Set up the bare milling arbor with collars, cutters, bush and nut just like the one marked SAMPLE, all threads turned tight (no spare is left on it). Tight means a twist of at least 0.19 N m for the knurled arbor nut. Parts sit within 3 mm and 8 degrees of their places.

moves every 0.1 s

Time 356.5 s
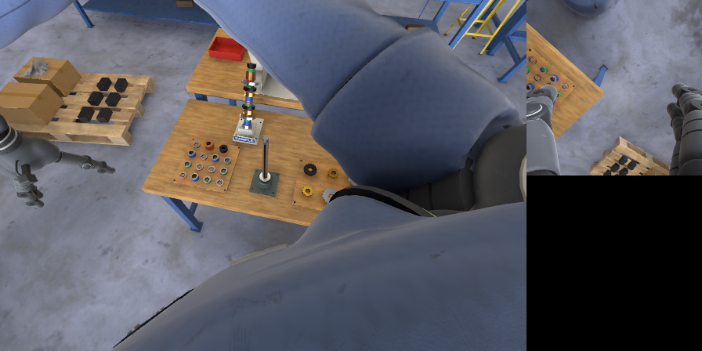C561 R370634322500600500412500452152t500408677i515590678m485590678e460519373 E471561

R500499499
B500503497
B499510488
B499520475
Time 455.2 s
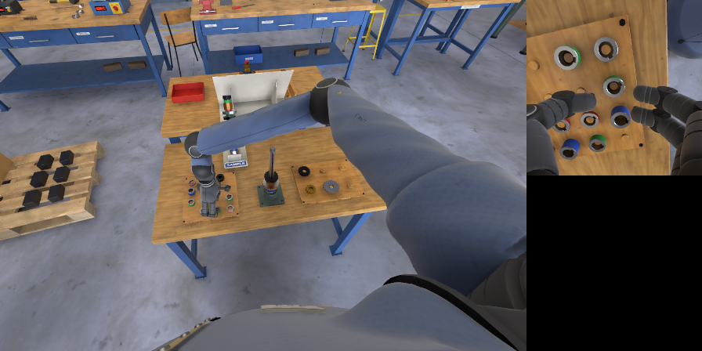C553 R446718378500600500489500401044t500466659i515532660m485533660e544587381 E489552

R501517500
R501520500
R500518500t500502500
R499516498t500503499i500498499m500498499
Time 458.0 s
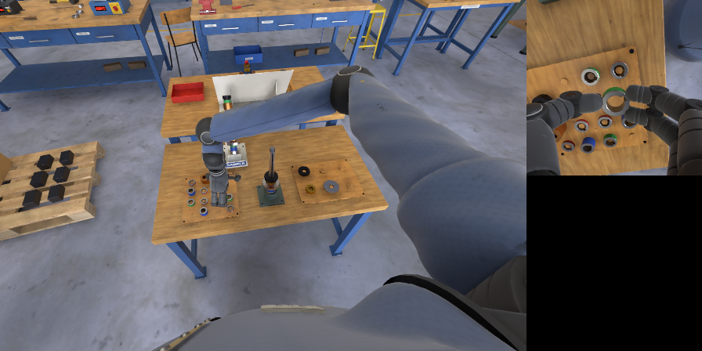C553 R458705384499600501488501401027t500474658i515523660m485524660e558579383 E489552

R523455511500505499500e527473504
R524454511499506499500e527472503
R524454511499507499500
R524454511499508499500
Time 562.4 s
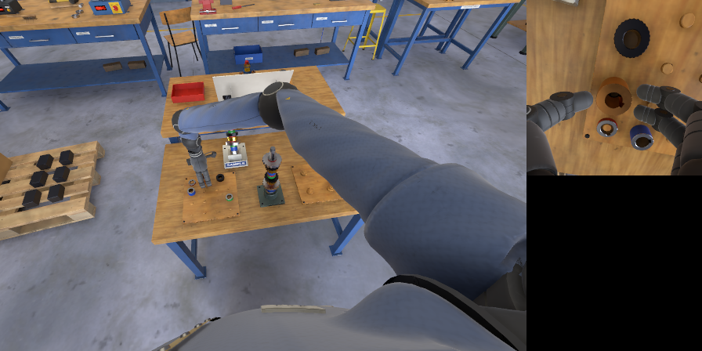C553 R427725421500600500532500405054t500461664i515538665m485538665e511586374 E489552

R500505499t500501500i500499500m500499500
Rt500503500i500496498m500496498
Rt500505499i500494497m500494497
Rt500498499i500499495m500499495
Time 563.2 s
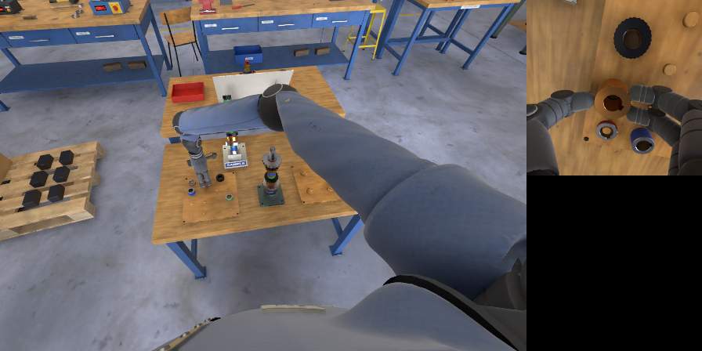C553 R427726421500600501532501405042t500462663i515527660m485526660e511587374 E489552

Rt500504497i500499499m500499499
Rt500509495i500496498m500496498
Rt500511494i500493497m500492497
hold
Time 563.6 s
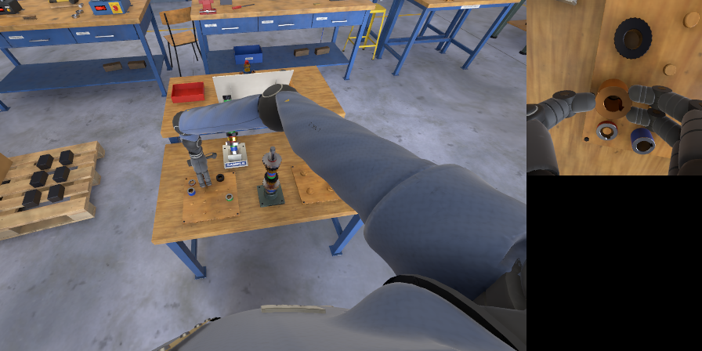C553 R427726421500600501532500405037t500467659i515526659m485526659e511587374 E489552

Rt500510496i500491498m500491498
Rm500490497
hold
Rt500508496i500492497m500492497
R500498499t500506497i500493497m500493497
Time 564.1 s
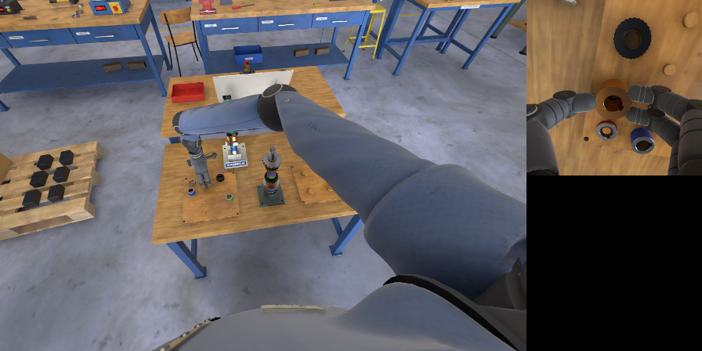C553 R427726421500600500532500405036t500467659i515525660m485526660e510587374 E489552

R500491498i500493498
R502483498
R510474496t500508497i500493497m500492497
R519467492t500509497
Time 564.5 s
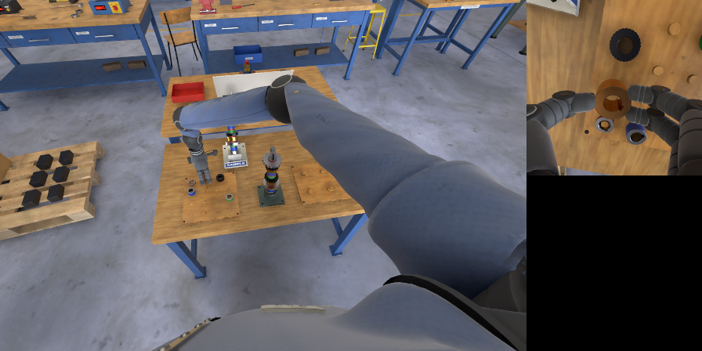C553 R431718420500600501532501405036t500466659i515525660m485525660e516583376 E489552

R527461490t500510496i500492496m500491496e537473516
R531459488
R533458488499498500500
R533459488499496500500
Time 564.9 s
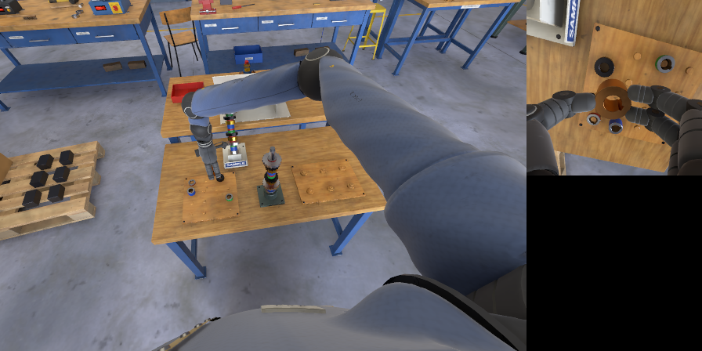C553 R444700415500600502534502406036t500467659i515525660m485525660e535570383 E489552

R532460488499496499500
R532460487498496499500
R533459487498495499500
R532460488499495499500e534471502
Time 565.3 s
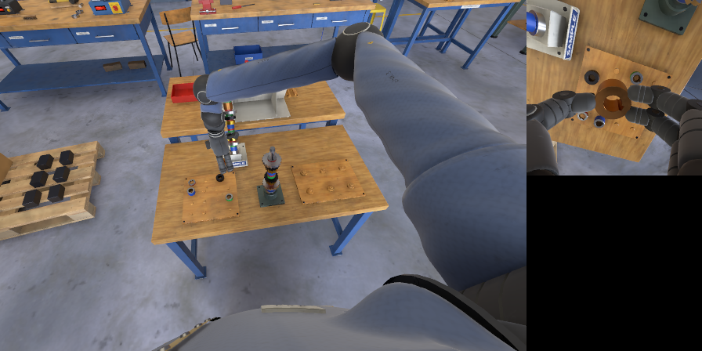C553 R458683410500600501541501409036t500467659i515525660m485525660e554558386 E489552

R532460488499495499500
R532459488499495499500
R533459487499494499500t500509497i500491496e531458497
R532460487499494499500e528454495
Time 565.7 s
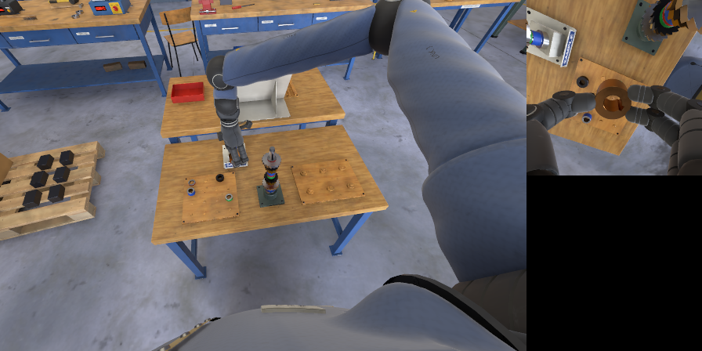C553 R473666405500600502548502413036t500466659i515525660m485525660e569543385 E489552

R531458488499495499500e533465493
R533459488498495499500e534474492
R534460489498495499500e537475490
R535461491499495499500e538476488
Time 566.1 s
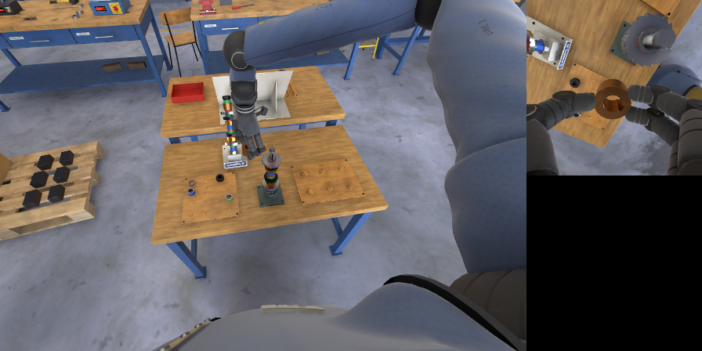C553 R486651401500600501554501416036t500466659i515525660m485525660e585529382 E489552

R537465492499495499500e537481487
R536469493499496499500e536481486
R530476493e529476486
R522482495500498499500e518475488
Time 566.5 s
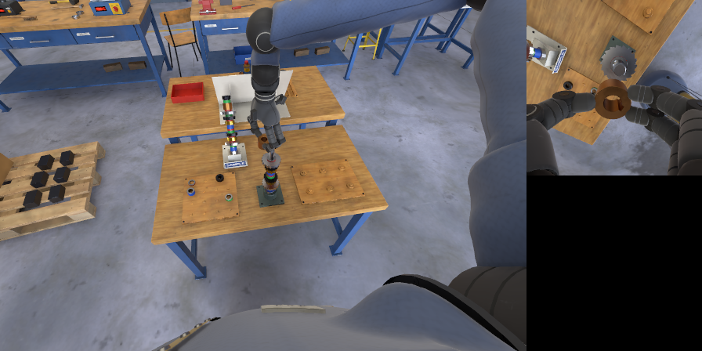C553 R502638397500600501559501419036t500466659i515525660m485525660e600519375 E489552

R511488497e508484493
Re503495498
hold
hold
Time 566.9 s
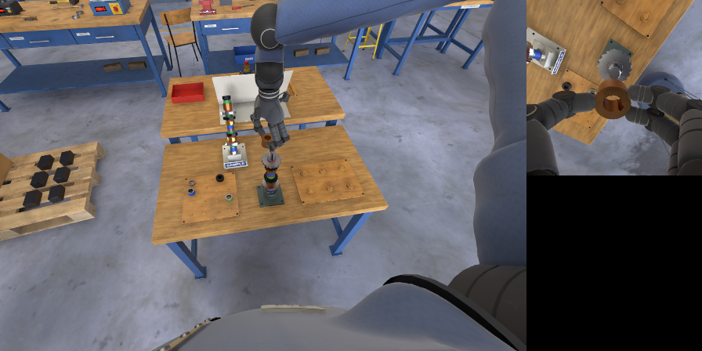C553 R504637397500600501560500420036t500466659i515525660m485525660e602514374 E489552

R505506502498501499500
R510513505498501498500
R509515506498500499500t500509498i500491495m500490495
R506514505499500499500
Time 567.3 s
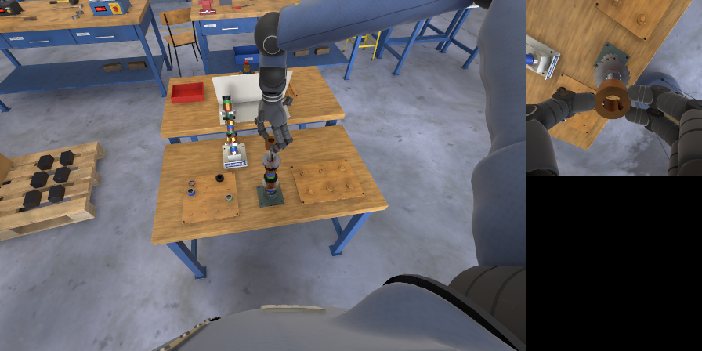C553 R508643400502600497559497420036t500466660i515525660m485525660e602518374 E489552

R503513502
R500512499e498508502
R499512498e498507502
R499512498500500500500
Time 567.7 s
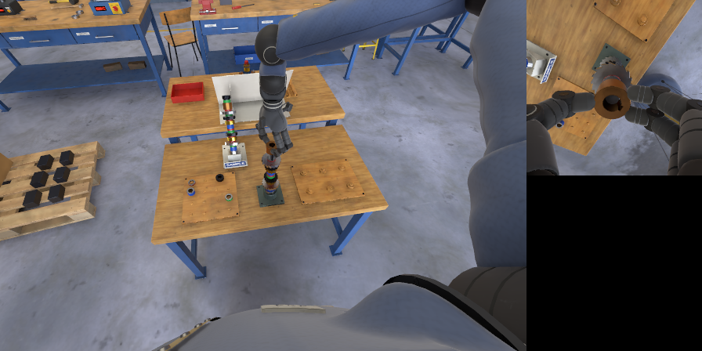C553 R508650400503600497559496420037t500466660i515524660m485525660e601521375 E489552

R499515499
R500518499
R500516499
R499512498
